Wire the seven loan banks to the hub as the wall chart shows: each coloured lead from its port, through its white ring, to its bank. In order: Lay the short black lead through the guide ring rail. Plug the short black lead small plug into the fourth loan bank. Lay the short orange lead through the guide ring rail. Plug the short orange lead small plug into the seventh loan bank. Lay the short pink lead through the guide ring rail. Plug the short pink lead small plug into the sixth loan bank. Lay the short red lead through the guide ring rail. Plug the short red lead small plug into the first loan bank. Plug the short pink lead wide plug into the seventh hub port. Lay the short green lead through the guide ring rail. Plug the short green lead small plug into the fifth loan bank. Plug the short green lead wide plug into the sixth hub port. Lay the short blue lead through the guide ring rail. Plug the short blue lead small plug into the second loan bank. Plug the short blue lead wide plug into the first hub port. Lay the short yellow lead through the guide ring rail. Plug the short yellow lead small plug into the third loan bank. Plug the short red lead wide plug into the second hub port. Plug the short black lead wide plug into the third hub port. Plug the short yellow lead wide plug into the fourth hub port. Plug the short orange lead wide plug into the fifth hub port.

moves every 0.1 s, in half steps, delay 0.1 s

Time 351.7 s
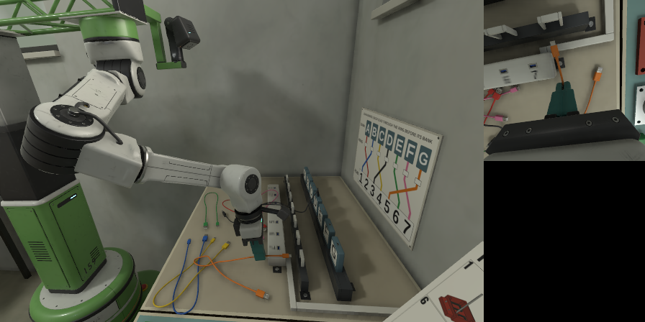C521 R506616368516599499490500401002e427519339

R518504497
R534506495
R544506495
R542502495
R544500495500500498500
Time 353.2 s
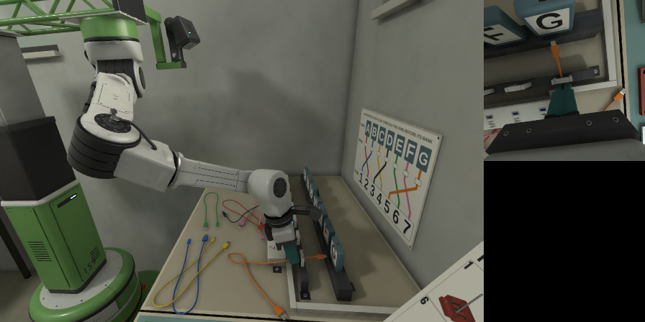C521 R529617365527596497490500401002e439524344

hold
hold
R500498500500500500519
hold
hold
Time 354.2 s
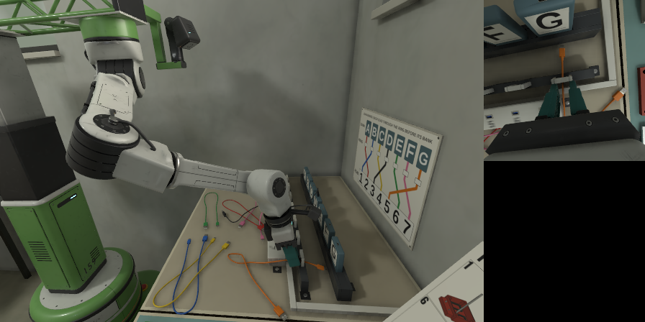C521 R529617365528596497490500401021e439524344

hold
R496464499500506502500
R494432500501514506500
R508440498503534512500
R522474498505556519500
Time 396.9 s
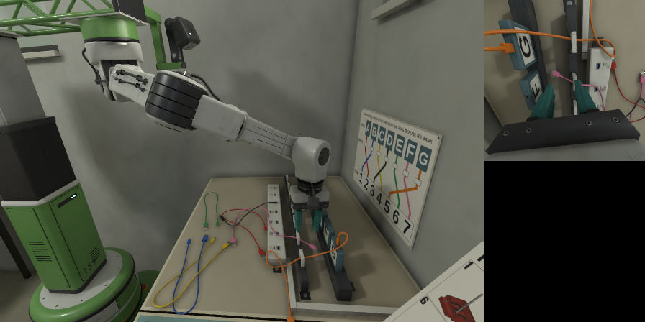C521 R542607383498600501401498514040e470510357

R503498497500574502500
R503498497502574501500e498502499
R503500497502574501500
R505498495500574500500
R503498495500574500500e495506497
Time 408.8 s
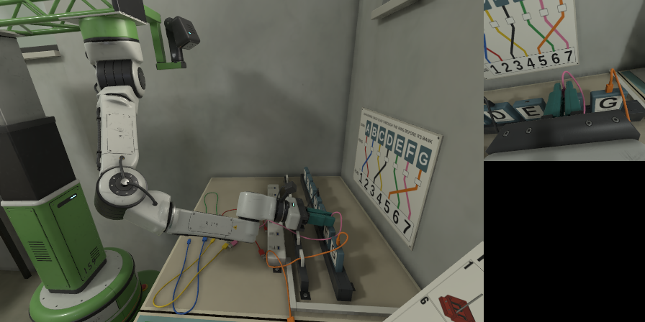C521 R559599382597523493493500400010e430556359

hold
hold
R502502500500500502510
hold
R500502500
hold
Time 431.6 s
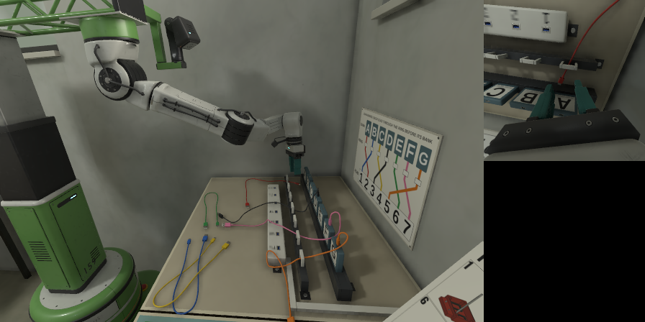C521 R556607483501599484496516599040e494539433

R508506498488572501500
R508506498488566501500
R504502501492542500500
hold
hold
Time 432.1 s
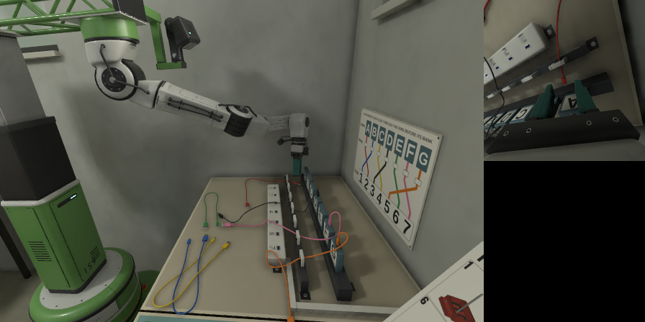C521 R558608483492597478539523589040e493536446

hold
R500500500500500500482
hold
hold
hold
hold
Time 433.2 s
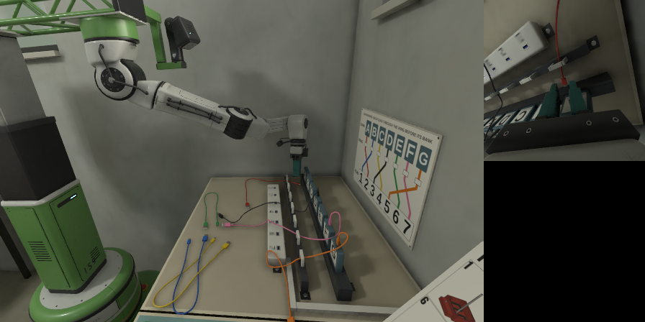C521 R557611481497598480539520590022e493539440

R496536493
R499532494501500498500
R501522496
R500510498
hold
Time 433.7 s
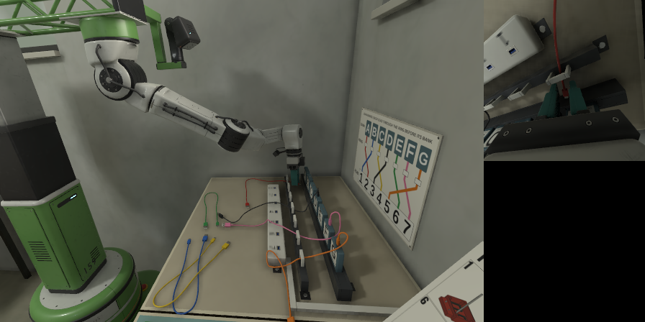C521 R556621480504599484539514591022e490546435

hold
R500500500500500500478
hold
hold
hold
hold
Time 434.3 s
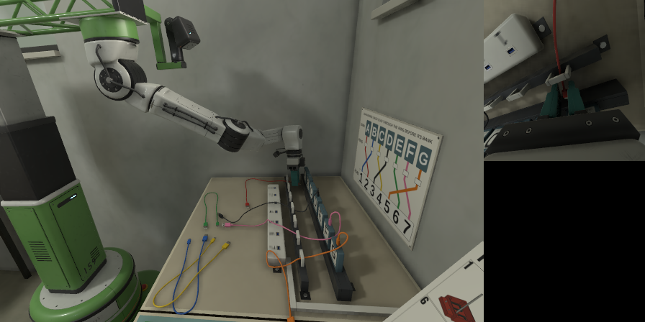C521 R556621480504599484539514591011e490546435

hold
hold
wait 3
R494464501500494500500
R488432503500486500500e510488460
R488424503500464502500e513480455
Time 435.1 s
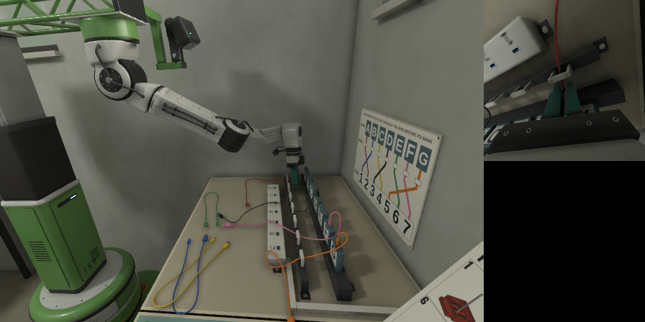C521 R555614480505599484535513593010e491545431

R491440504499440504500e513478462
R495448505500428506500e514474467
R499456502498426509500e514472476
R501466498497426511500e516468483
R503474495495426514500e516466492
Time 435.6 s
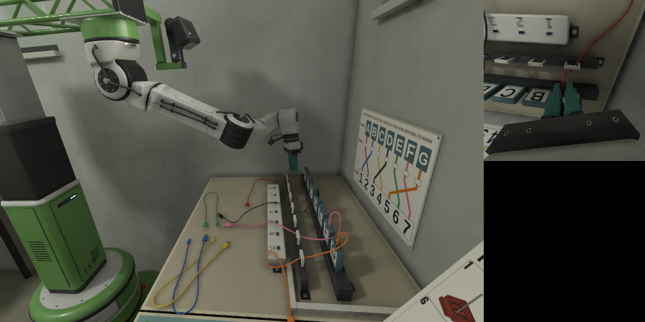C521 R554601481508599487475515596010e494538423

R506480492491428515500e516466500
R510484491487428516500e515466511
R512488491485428514500e515466517
R514488490483430513500e514466521
R514490492480430509500e509472520
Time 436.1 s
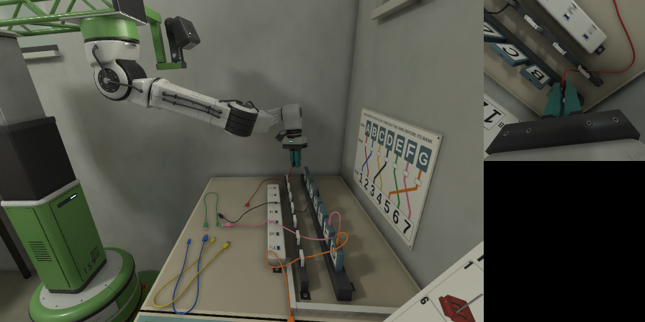C521 R557597478505598480421516559010e498529425

R515490494479428507500e508476516
R515490494479428505500e509474512
R516490498480428503500
R515490500479428499500
R516490500478428495500
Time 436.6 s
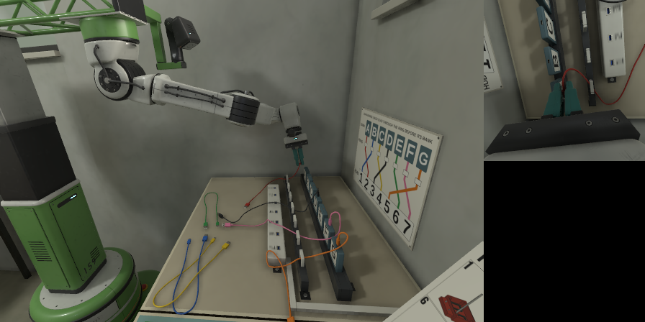C521 R561595477519593469402518495010e500523427

R515490502480430493500
R518492506479430491500e505478480
R518492508478430485500e507474480
R520494507475432482500
R520498507475436475500
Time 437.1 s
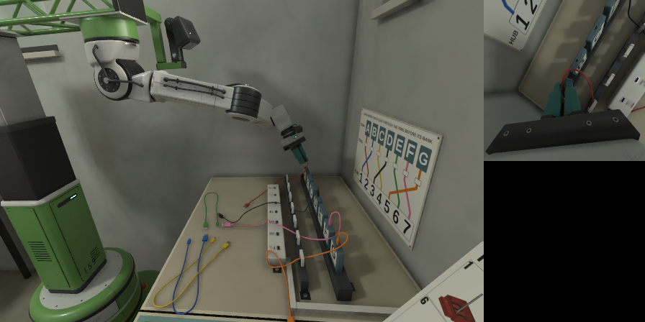C521 R565593479548583471427519434010e501518423

R523498509476438469500
R523500509478440462500
R521504509481442459500
R515516509487450464500e486532462
R508524506493460471500e477558458
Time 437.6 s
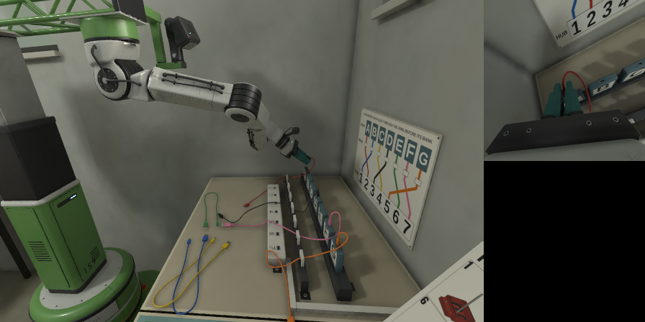C521 R571594481581558490476518405010e500520415

R501524504497478482500e478556471
R500518500e484538488
R500510500e491522496
R502504500500500500500e498506500
Re500502500
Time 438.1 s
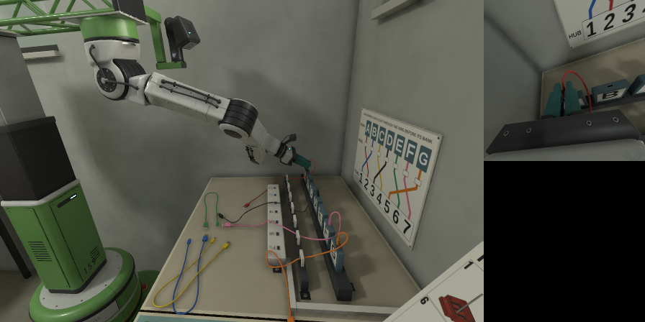C521 R571598482586551498488518402010e497529411

hold
hold
R503504497
R505504497
R509504496
R511504493
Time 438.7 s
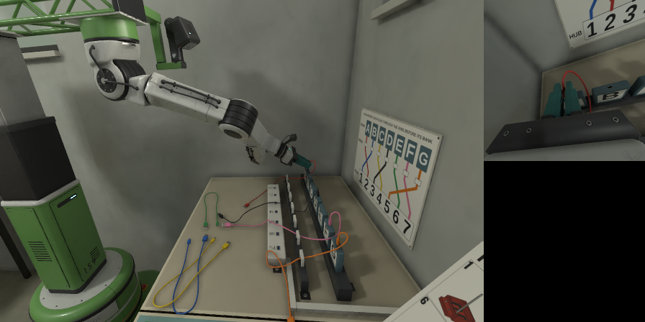C521 R571598481586552499488518402010e497529411

R508504490
R503504489
R499502490
R500502494
hold
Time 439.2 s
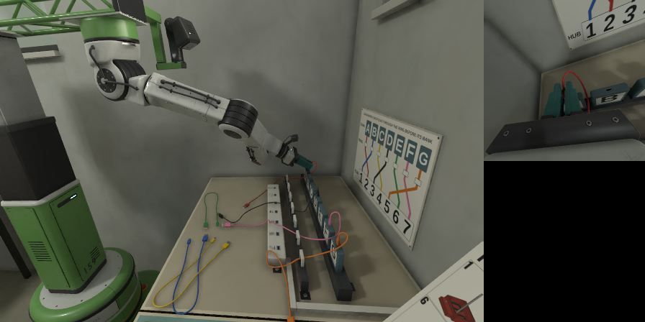C521 R572598480586551499488518402010e497529410

hold
R501504498500498500500
R504504499500496500500
R501504498497502497500
R501506498494510493500
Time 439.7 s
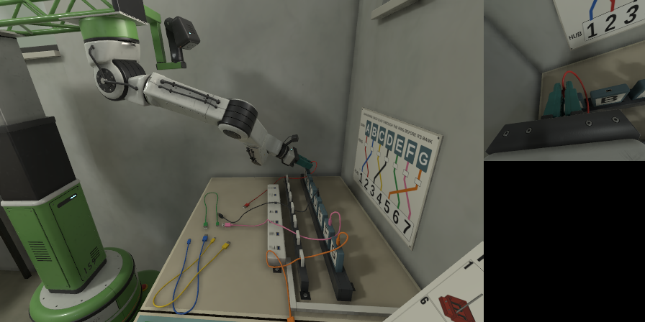C521 R572598480586551499489517402010e497529410

R500504500488504485500e493526520
R498504500484494477500e486538510
R498506500481496474500e479552514
R498506500481502474500e479552524
R498508500482502478500
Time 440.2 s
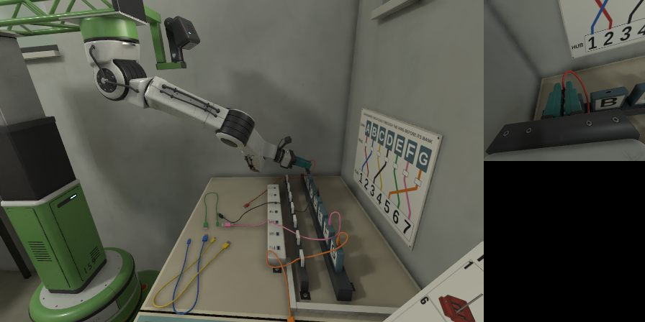C521 R571598481595532493491506401010e493538415

R498510500487498483500e485530514
R498510499494498491500e489520505
Re494512500
hold
hold
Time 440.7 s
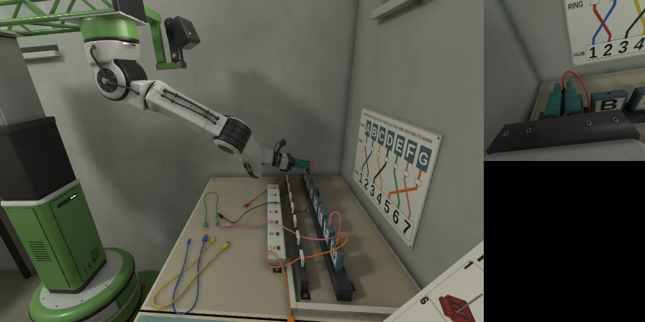C521 R571598481597523493493501400010e491542417

hold
R500512498
R500514498
R500518498
R500520498
R498522499
R498524499
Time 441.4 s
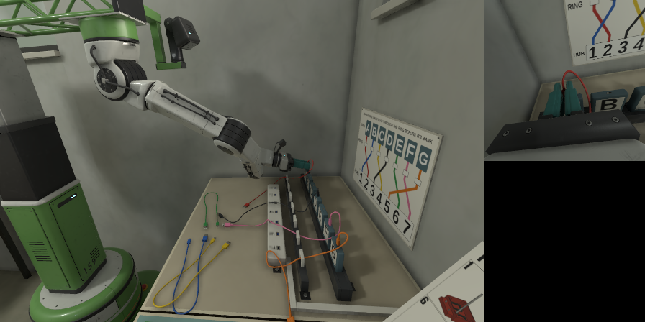C521 R571598481597522493492500400010e491543417

R500518498499500504500
hold
R500510498
R498504499
R500502498
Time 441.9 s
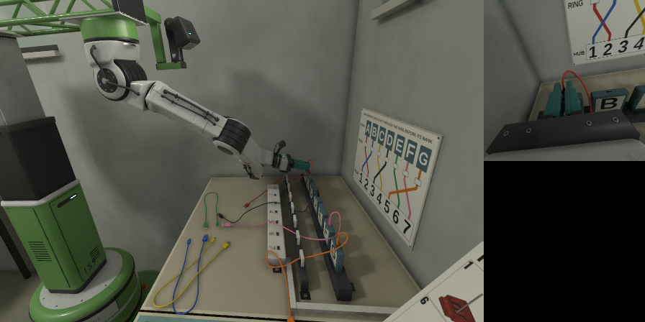C521 R571599482597522493493500400010e491543417

hold
hold
R500500500500500500500
hold
hold
hold
R500500500500500500510
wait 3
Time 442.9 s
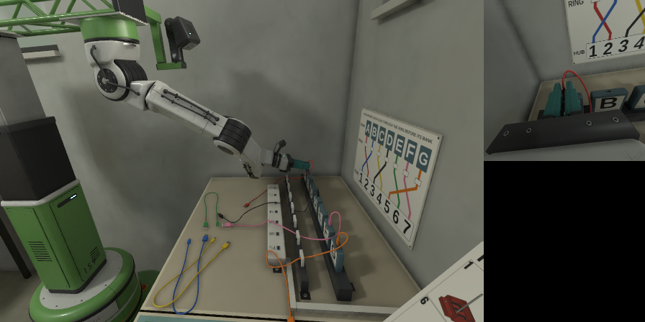C521 R571599482597523493493499400010e491543417

hold
hold
hold
hold
R461498502501502504503
R423496505502502510500
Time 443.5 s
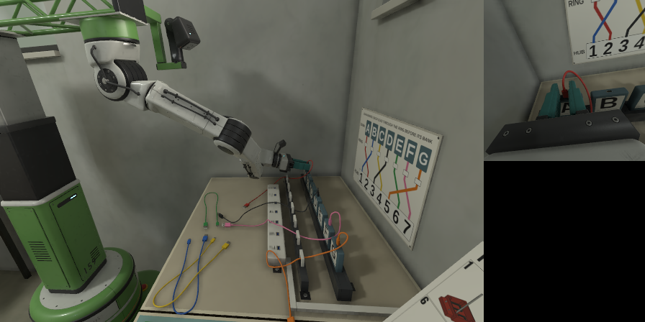C521 R570599482597523493493499400020e491543417

R397492510503500528500
R392488505502500549500e497486449
R387490486504500563500e496480435
R389496462505500567500e488480422
R399502437503498561500
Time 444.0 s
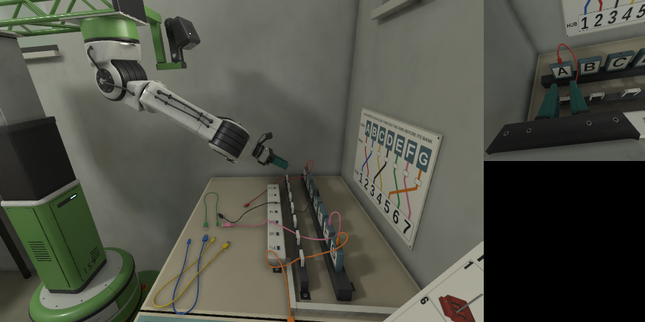C521 R540597480578562495493501400023e488541401

R409506418501498553500
R412512407502498549500
R413512405502500549500
R413514405502500549500
R416512406500498549500
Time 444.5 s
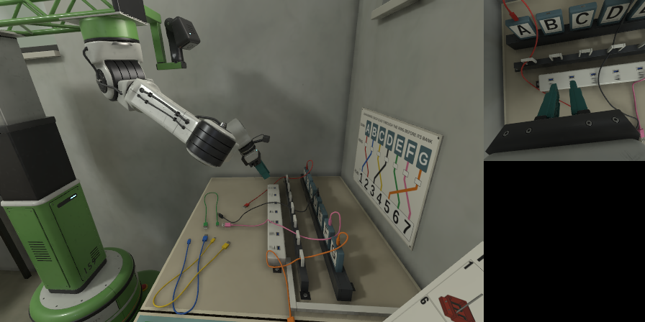C521 R517600457544590498494501400023e477535375

R415512404500498549500
R416512406502498547500
R418516407501500543500
R422520413501500537500
R428530421501500527500
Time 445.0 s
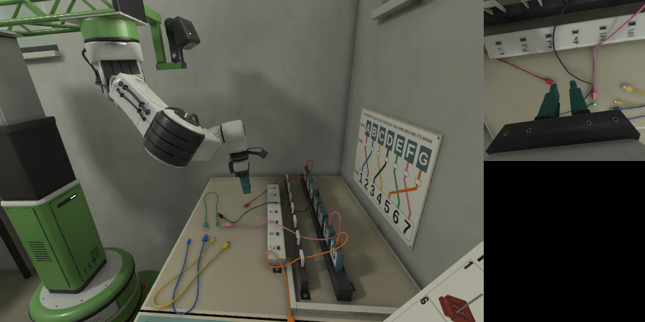C521 R496604434507600500495500400023e462525356

R436538428500498516500
R442544434
R448542441
R466526463
R486510487
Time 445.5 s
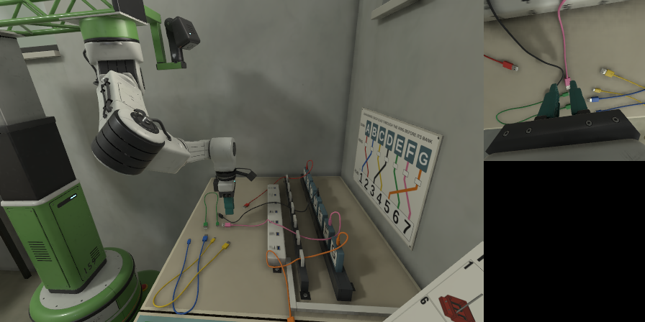C521 R482613418500600500496500400023e447524347

hold
hold
hold
R485526500515506500500
R471550499525510500500
R473552499522510498500e422540487
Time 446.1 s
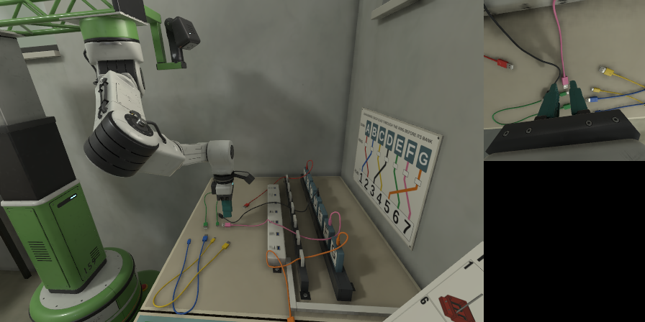C521 R480617418500600506493506400023e439527345

R484540502514506498500
R493530504
R497524503
R500514502
hold
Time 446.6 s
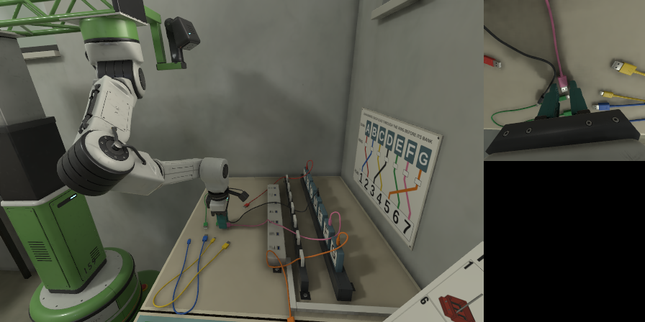C521 R477626419501599515490515402023e433533345

hold
R510500499
R522498498
R528498497
R526498497
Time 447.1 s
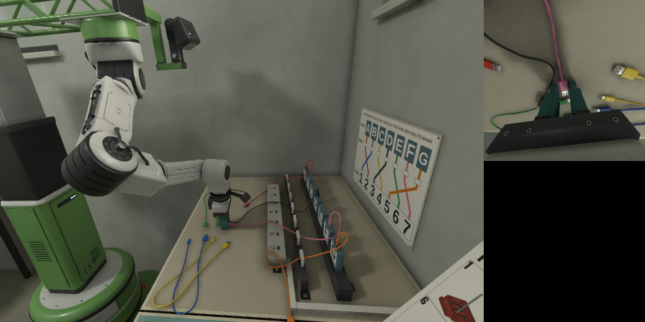C521 R480626419501599515490515402023e436532346

R516500500502500500500
hold
hold
hold
R500500500500500500497
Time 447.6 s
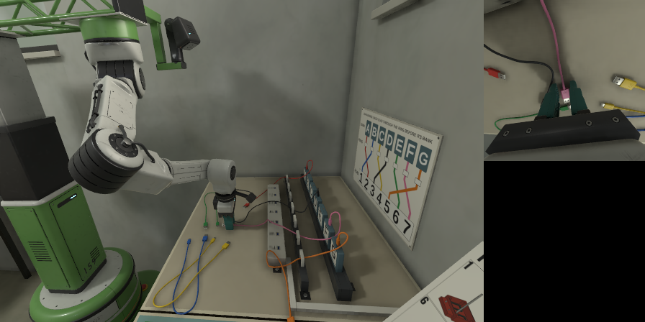C521 R483626418501599515490515402023e437532346

hold
hold
hold
R498498500500500500497
hold
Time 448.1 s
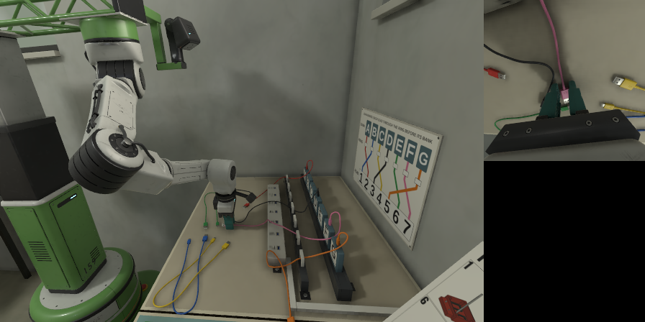C521 R482626418501599515490515402017e437532346

R500500498500500500497
hold
hold
R500500500
hold
hold
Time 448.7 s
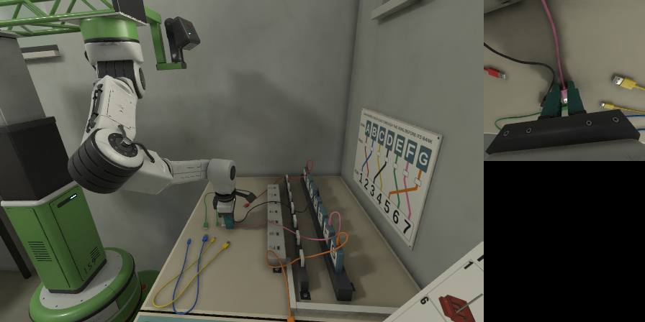C521 R482626418501599515490516402016e437532346

hold
hold
R500502500
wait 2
R500490500
R500478500
R500470500
R500472500
R500482500
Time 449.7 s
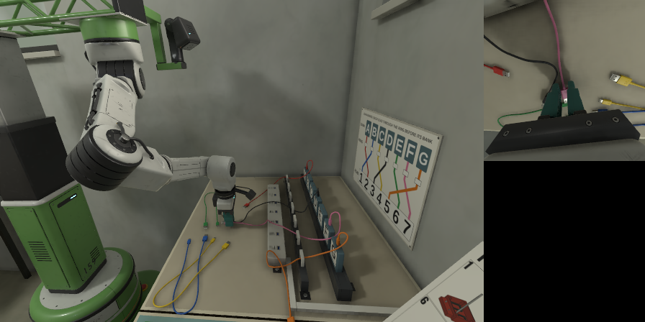C521 R482622418501599515490515402016e437529345

hold
hold
hold
R501472496500518498500
R504448491498540499500e462502489
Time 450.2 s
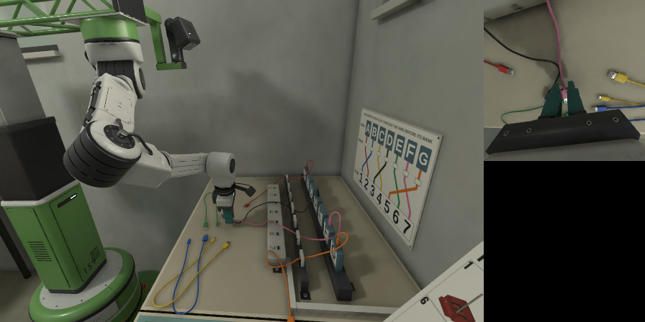C521 R482620418501599515489515402016e436528344

R508456482498558499500e447520493
R511480479497568497500
R512494474497574497500
R511494472497576497500
R511496472495576497500
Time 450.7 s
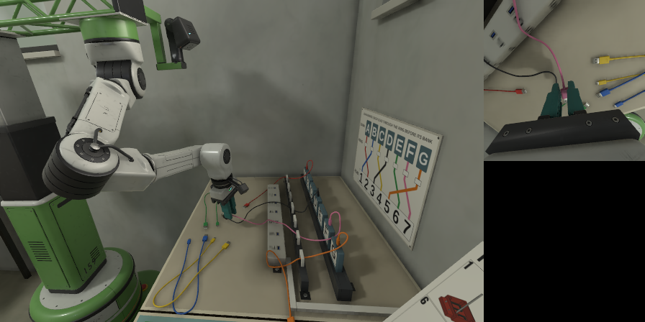C521 R485612413511599509438514423016e422537345

R511496472493576498500e466558527
R513496472491574498497
R513498470489574497500
R513500470485574500500
R512500468482574503500
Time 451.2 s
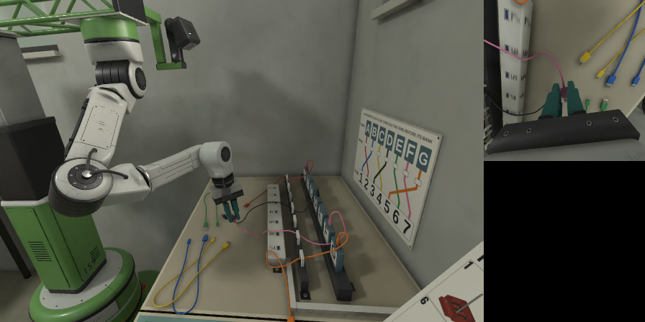C521 R488612405515599493403513478015e417551353

R512500468481574505500e525556547
R510500468481574507500e537540538
R511502470482572509500e558506516
R513502470482572511500e572480498
R512500468485572514500e573468494
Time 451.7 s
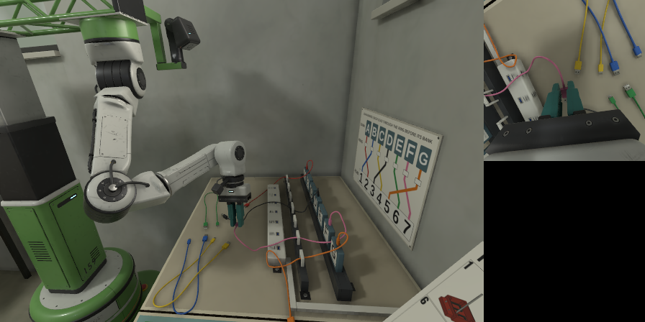C521 R491612397497596472409509541015e429556359

R512500468488574516500e568464491
R513498470489574515500e563456490
R511500472492572517500e559452487
R511500470496572517500e554446486
R513500470499574519500e550442487
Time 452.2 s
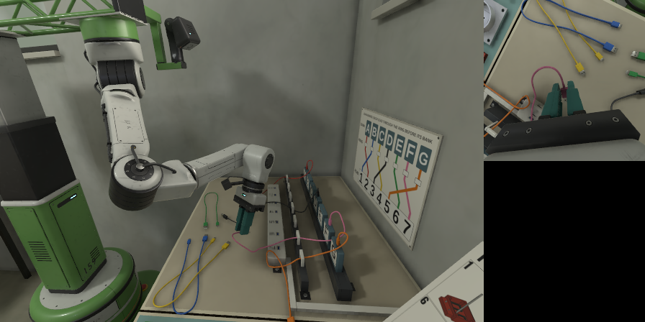C521 R494612389464590476453505588015e445545356

R522504472501572520500e552440493
R529512476501568520500e558446502
R539524484503552518500e563466519
R545528490503532514500e558492535
R538518494503514505500e539502529
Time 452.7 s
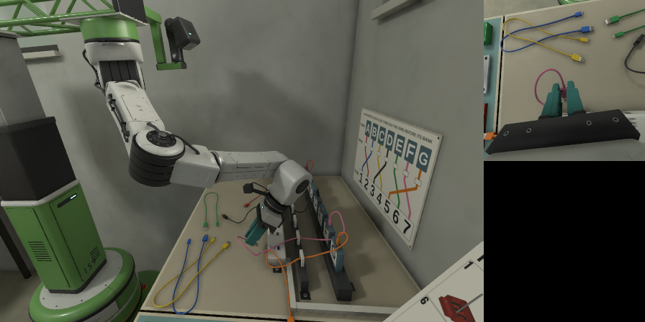C521 R501616383443582503507501600015e461535359

R526504497501504498500
R520494497500500492500
R516492498499500488500
R522490496498500484500
R524492496498500484500
